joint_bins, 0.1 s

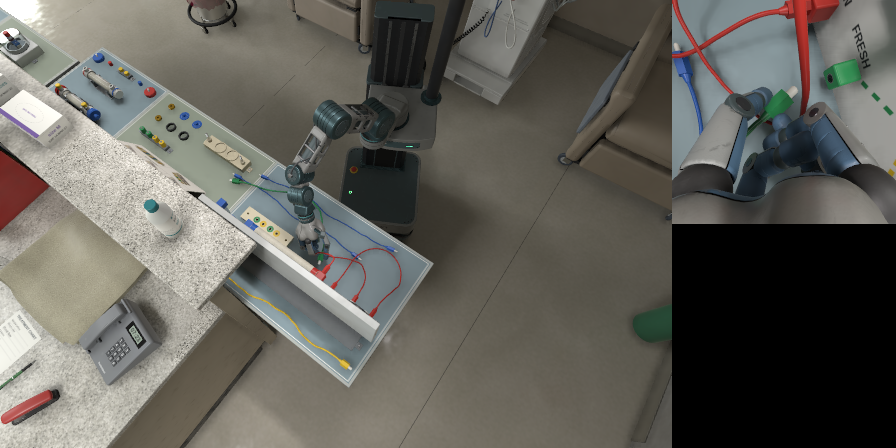R joints 21 18 44 99 -32 18 65, 687 -217 842, 50 24 -83, 9 -97 -23, 9, tips 0 -32 167, -17 0 125, 0 -4 144, 23 0 95. Torso joints 578. Base. Camera 1176 -28 2247, -40 -9 -91, -15 99 -3

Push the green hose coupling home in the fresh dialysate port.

132 126 131 122 122 138 119 0 128 128 128 128 128 128 128 128 128 128 128 128 128 128 128 128
